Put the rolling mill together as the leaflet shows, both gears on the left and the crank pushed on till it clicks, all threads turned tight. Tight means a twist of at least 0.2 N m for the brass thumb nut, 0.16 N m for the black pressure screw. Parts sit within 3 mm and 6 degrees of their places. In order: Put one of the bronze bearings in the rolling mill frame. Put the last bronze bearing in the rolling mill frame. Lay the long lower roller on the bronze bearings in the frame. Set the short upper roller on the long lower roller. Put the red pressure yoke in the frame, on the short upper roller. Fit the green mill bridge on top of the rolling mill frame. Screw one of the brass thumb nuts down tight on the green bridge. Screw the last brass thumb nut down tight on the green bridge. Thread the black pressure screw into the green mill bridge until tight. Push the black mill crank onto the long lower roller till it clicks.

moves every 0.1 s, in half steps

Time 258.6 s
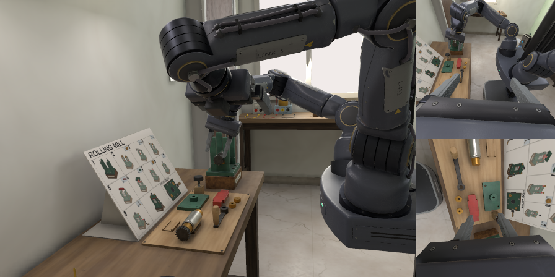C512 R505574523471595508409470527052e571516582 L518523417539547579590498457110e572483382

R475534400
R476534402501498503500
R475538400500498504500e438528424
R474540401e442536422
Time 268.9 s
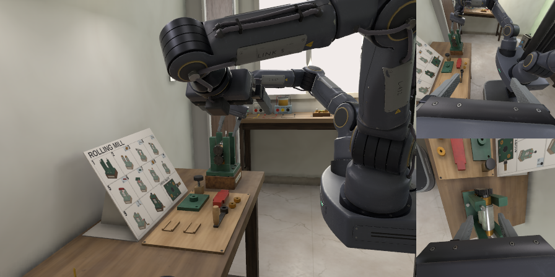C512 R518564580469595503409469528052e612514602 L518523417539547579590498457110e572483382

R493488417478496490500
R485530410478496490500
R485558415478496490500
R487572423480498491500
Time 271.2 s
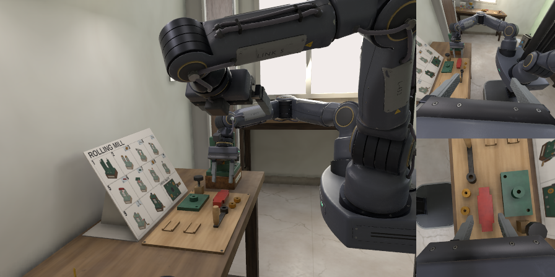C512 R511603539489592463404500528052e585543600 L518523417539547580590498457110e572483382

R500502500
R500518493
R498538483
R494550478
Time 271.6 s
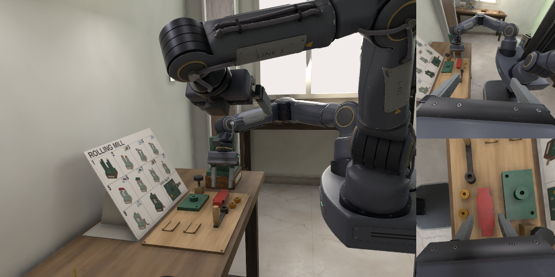C512 R510609536489592463404500528052e583545599 L518523417539547579590498457110e572483382

R494552478e481538489 Le497502498
R497544482500500500500
R500530488
R501514494
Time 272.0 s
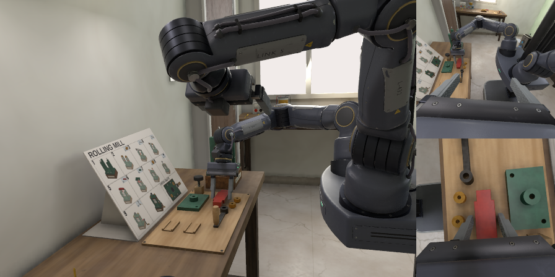C512 R509617533489592463404500528052e580551597 L518523417539547580590498457110e572483382

hold
hold
hold
R502498501500500500485
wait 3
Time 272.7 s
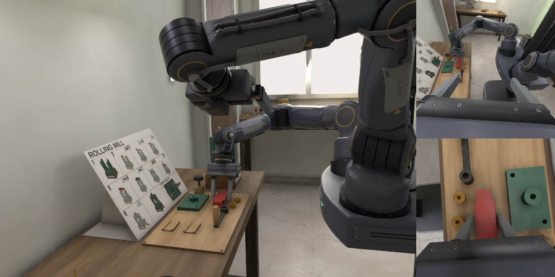C512 R509617533489592463404500528043e580551597 L518523417539547580590498457110e572483382

hold
R502498501500500500493
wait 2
R502472501
R502442501
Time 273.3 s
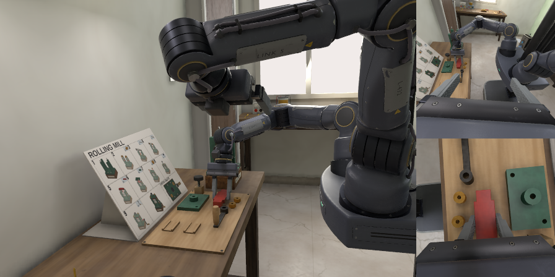C512 R509616533490592463404500528042e580550597 L518523417539547579590498457110e572483382

R500412500
R502390504499500502504
R502382508
R502384513e508448498
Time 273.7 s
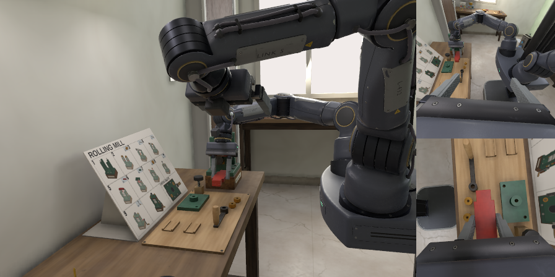C512 R509595534489592463404500528042e582538598 L518523417539547579590498457110e572483382

R503388518e508458498
R504388525e511452497
R504392537
R507402548
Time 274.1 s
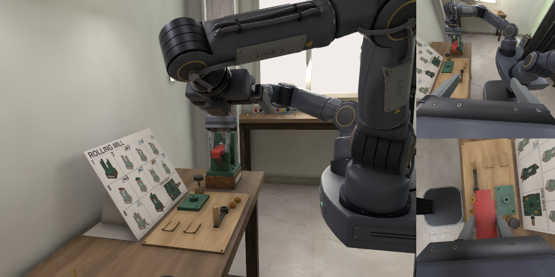C512 R509572539489592463404500528042e585528597 L518523417539547579590498457110e572483382

R508412565
R510422578
R510428589
R511438592
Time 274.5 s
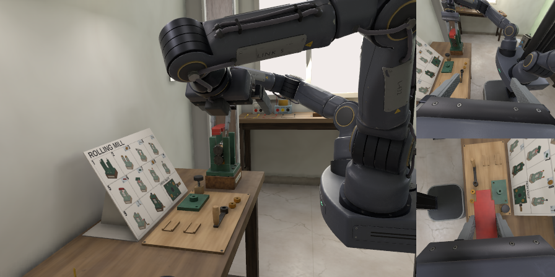C512 R511555555489592463404500528042e590520598 L518523417539547580590498457110e572483382

R511448599
R510462601
R511482604
R512506602
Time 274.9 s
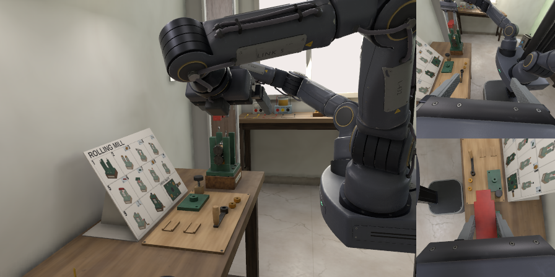C512 R513547577489592463404500528042e594518599 L518523417539547580590498457110e572483382

R508546577
R507574548
R505570524
R504546509
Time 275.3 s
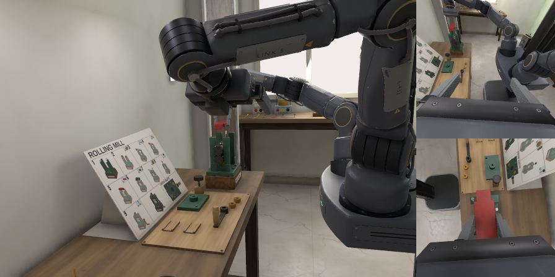C512 R514559589489592463404500528042e596525602 L518523417539547579590498457110e572483382

R502520501
R503504499
hold
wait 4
R501494498
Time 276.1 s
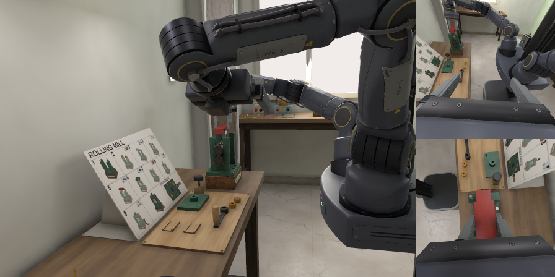C512 R514563589489592463404500528042e597526603 L518523417539547579590498457110e572483382

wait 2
R503496499
hold
R503500499
R504510498e498516503
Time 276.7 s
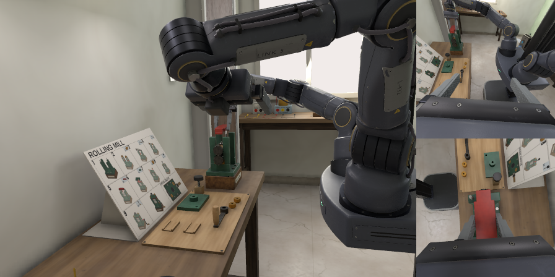C512 R514563589489592463404500528042e597526603 L518523417539547579590498457110e572483382

R504516498501500498500e496516502
R503514499
R501512498
R503516499
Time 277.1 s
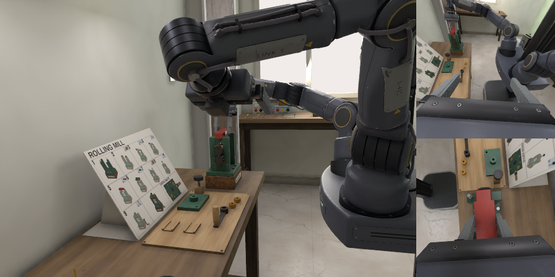C512 R514567589490592463404500528042e597529604 L518523417539547579590498457110e572483382

R503520499
R503522499
R503522499
R503516499
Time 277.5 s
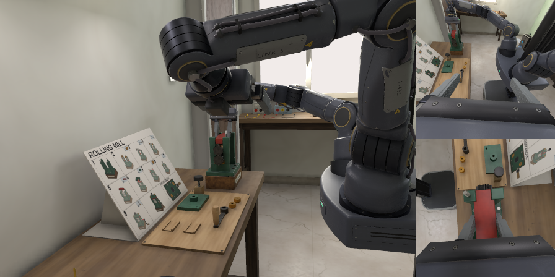C512 R514573589490593463404500528042e598532604 L518523417539547579590498457110e572483382

R503510499
R503506499
R503504499
hold
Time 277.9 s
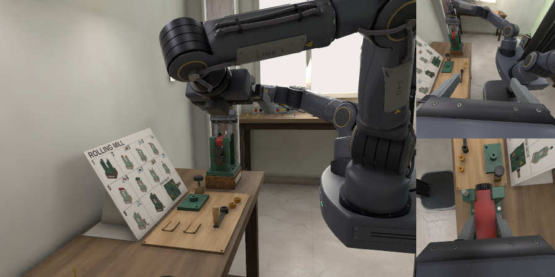C512 R514574589489592463404500528042e598533605 L518523417539547579590498457110e572483382

hold
R503496499500500500500
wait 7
R503498499500500500512
hold
hold
hold
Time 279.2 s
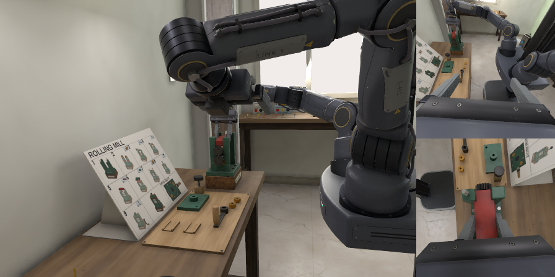C512 R514574589489592463404500528044e598533605 L518523417539547579590498457110e572483382

hold
hold
R502496501
R503484506
R506468513
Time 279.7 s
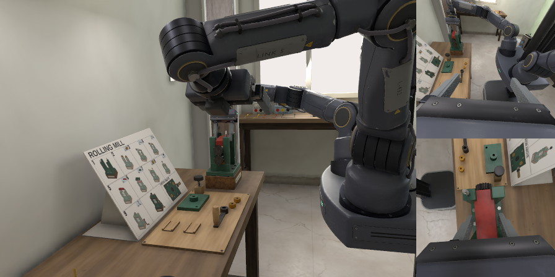C512 R515573589489592463404500528054e598532605 L518523417539547579590498457110e572483382

R507450520
R502440517501504498492
R483448497504516498500
R461464475506530497500
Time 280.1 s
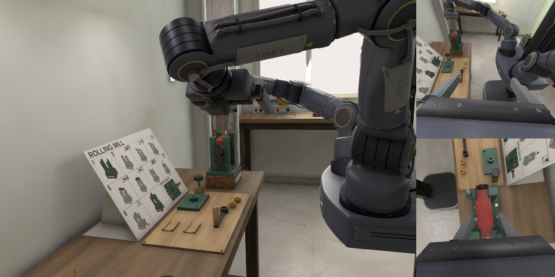C512 R514562591488593465406501533054e596526602 L518523417539547579590498457110e572483382

R450488459508536498500
R448502451507538500500
R450514447507538500500
R452516448504538500500
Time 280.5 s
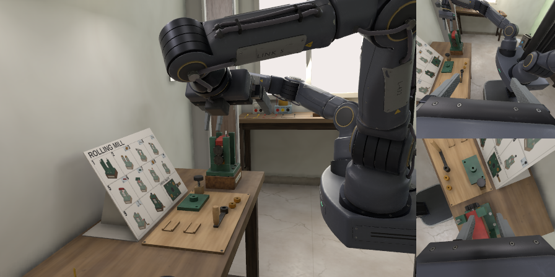C512 R502562582481595474418500558046e590523599 L518523417539547579590498457110e572483382

R457520447503538502500
R463524444503538502500
R468526440503538502500
R475528439502538504500
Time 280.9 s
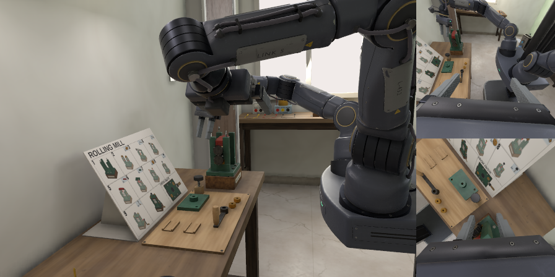C512 R493568569475595483438497578046e585521595 L518523417539547579590498457110e572483382

R484530440501538505500e485496489
R492532439501538505500e485498489
R497532438500536507500
R501534436499538509500
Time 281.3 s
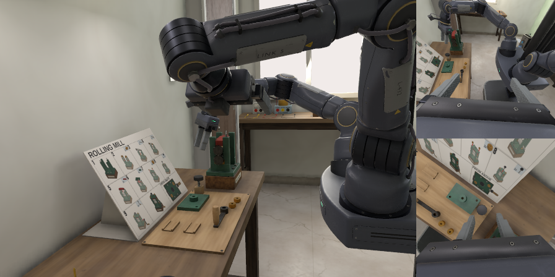C512 R490575556467594492462494592046e581520593 L518523417539547579590498457110e572483382

R508534440498538508500
R511536442498538508500
R511538442497538510500
R511538442496536511500
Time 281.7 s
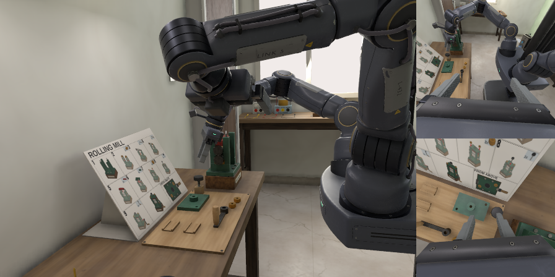C512 R492583543460592502490494599046e577517588 L518523417539547579590498457110e572483382

R511542446496536511500e466506475
R509546449496536511500e459516471
R501552454495536513500e455524469
R494552464495534513500
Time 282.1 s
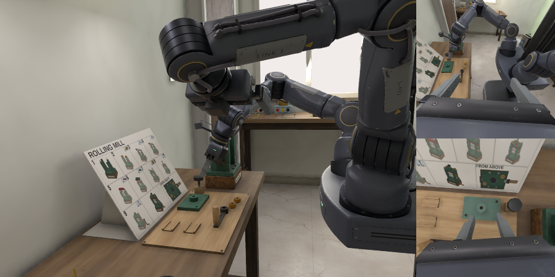C512 R493594532454588510517497599046e569519582 L518524417539547580590498457110e572483382

R490546478497524510500
R491534492497512505500
R496516500
hold
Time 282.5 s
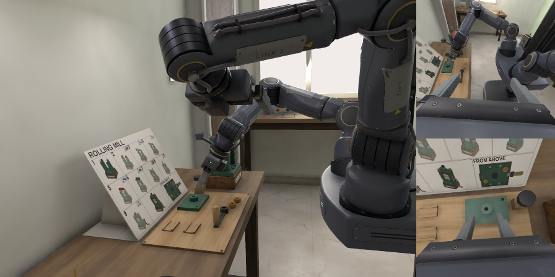C512 R491601528451586514528500596046e564524579 L518523417539547580590498457110e572483382

hold
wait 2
R501498503
hold
hold
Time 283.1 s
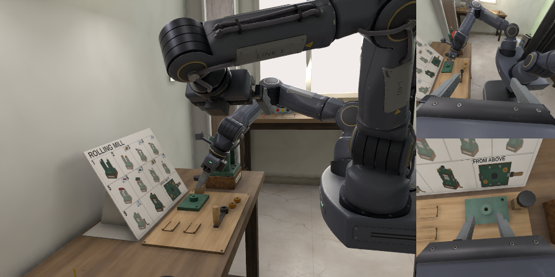C512 R491601529451586514528500596046e564524579 L518523417539547580590498457110e572483382

R501502503
R491518507502500501500
R480534511
R471546511
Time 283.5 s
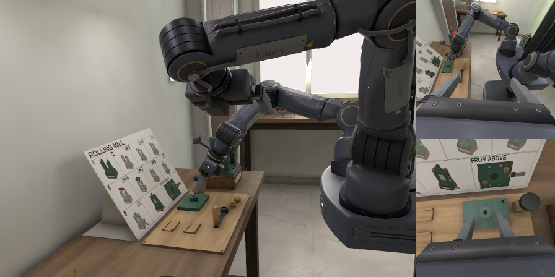C512 R487606530451586515528500596046e563526578 L518523417539547580590498457110e572483382

R471550511
R478538506
R485526505
R494512503
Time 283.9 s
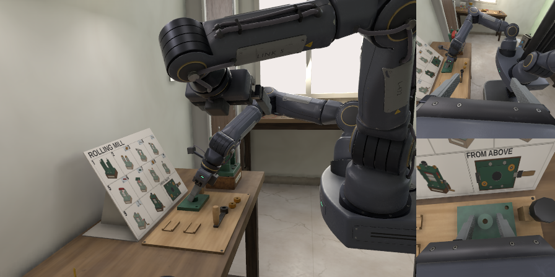C512 R482614532451586515528500596046e560533577 L518523417539547580590498457110e572483382

hold
hold
R502498501500500500480
hold
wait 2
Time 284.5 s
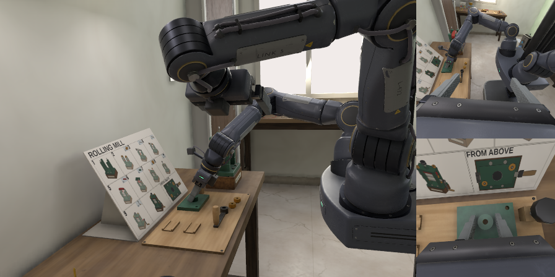C512 R482615532451586515528500596033e560533576 L518523417539547580590498457110e572483382

hold
hold
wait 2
R503474502500500500490
R503446502e510476506
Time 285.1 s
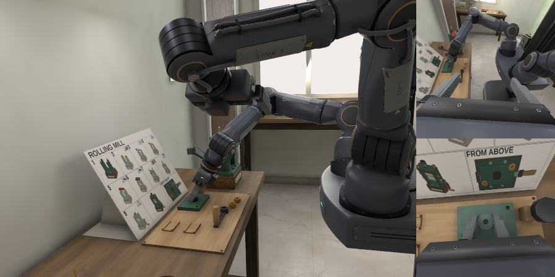C512 R483614532452586515528499596032e560532577 L518524417539547580590498457110e572483382

R500410500501500503500
R503390502
R504380505
R507384509
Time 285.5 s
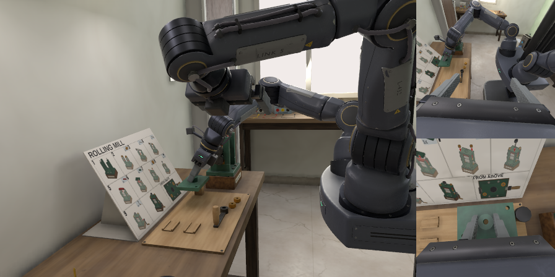C512 R483594532452586515528499596032e564521578 L518523417539547580590498457110e572483382

R508384514e531450507
R511386520
R517396533
R524400546
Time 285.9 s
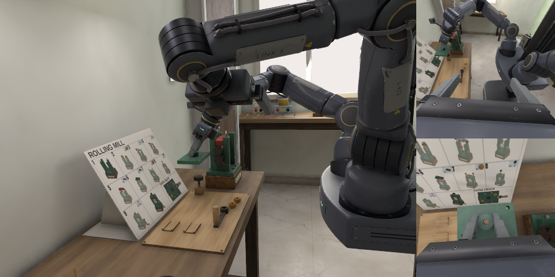C512 R485572537451586515528499596032e572510580 L518523417539547580590498457110e572483382

R534418564
R543434576
R548448588e576480540
R548458588
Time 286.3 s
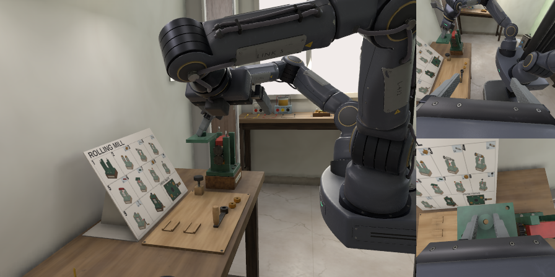C512 R494558552451586515528500596032e588503587 L518523417539547580590498457110e572483382

R548464591
R548468591
R549472594
R548476591e571498521
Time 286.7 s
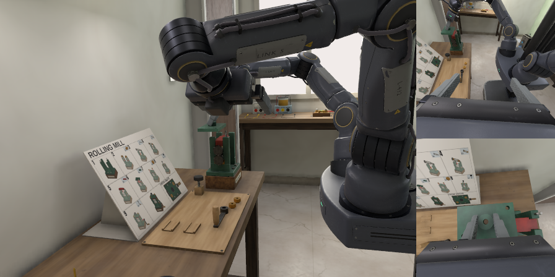C512 R504552572451586514528500596032e605500593 L518523417539547580590498457110e572483382

R548484591
R546496580
R533508559
R519514530
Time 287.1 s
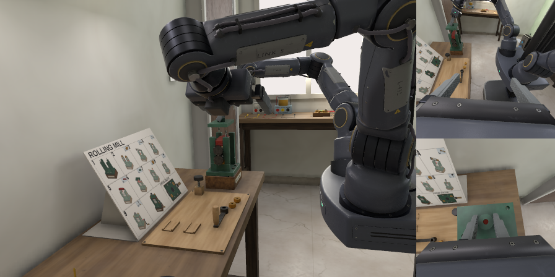C512 R512552589451586515528500596032e618501596 L518523417539547579590498457110e572483382

R508508510
hold
hold
R503494499
hold
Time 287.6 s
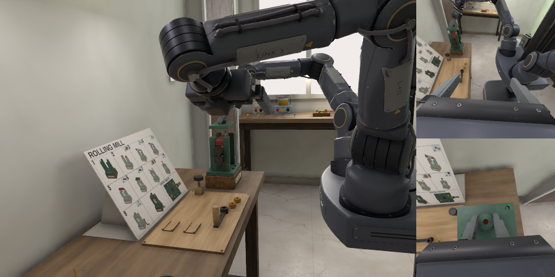C512 R513554590451586515528499596032e619502597 L518523417539547579590498457110e572483382

hold
R502494497
hold
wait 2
R503494499
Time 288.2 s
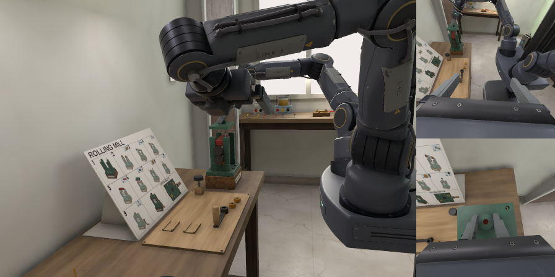C512 R513554590451586515528499596032e619502597 L518523417539547579590498457110e572483382

R503498499
R503500499
R504502498
R504504498
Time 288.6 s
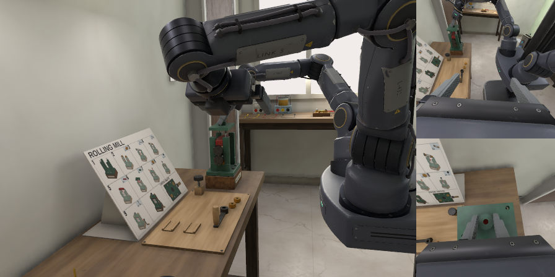C512 R513556590451586515528499596032e618502597 L518523417539547579590498457110e572483382

R504504498
R503504499
R503502499
R503504499
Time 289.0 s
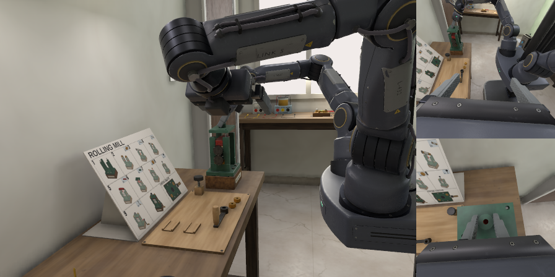C512 R513558590451586515528500596032e618503598 L518523417539547579590498457110e572483382

R504504498
R504504498
R503502499
R503502499
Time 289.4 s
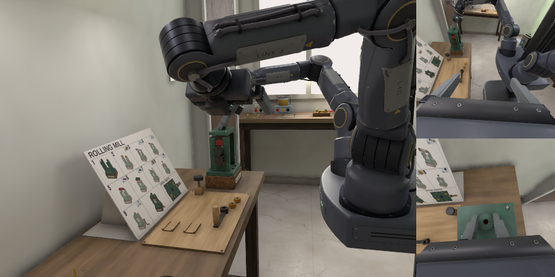C512 R513561590451586515528499596032e618504598 L518523417539547579590498457110e572483382

R504504498
R504504498
R503504499
R503502499
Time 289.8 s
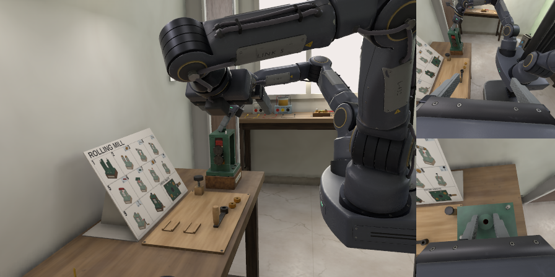C512 R513563590451586515528500596032e618504599 L518523417539547579590498457110e572483382

R503500499
hold
hold
R503494499
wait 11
R503498499500500500514
hold
hold
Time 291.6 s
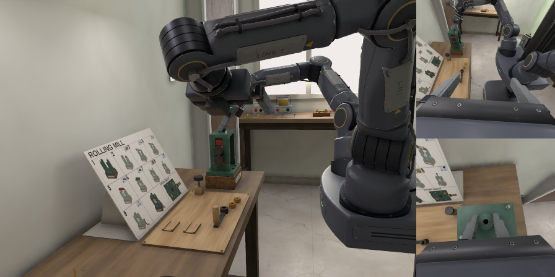C512 R513563590451586515528500596032e618504599 L518523417539547579590498457110e572483382

hold
hold
hold
hold
R508490498
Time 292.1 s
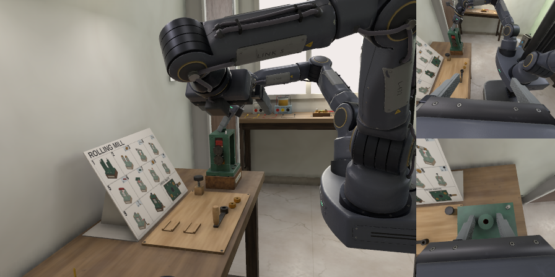C512 R513563590451586515528500596046e618504599 L518523417539547579590498457110e572483382

R517478494
R529460489
R534450481499498497492
R536462454502490489500
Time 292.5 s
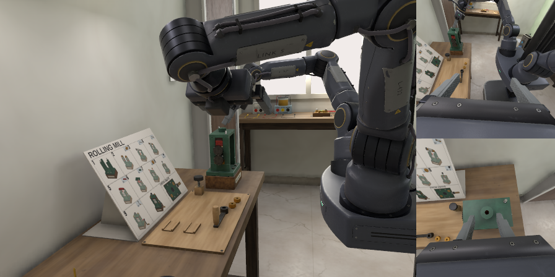C512 R519554587452587514527499596046e623499596 L518523417539547579590498457110e572483382

R531484423506480482500
R520512407507474476500
R509536406507472476500e438508498
R504552410504474477500e431520503
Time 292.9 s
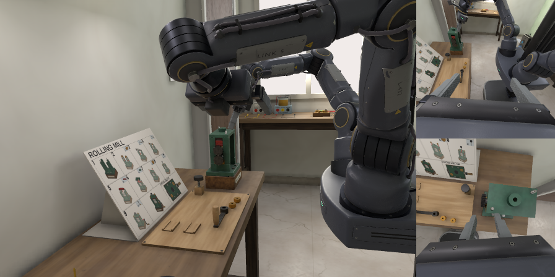C512 R522559567465593511507491599038e616497593 L518524417539547579590498458110e572483382

R506558411503474479500e425524502
R506562415503472479500
R504564419502472478500
R504570419499472478500
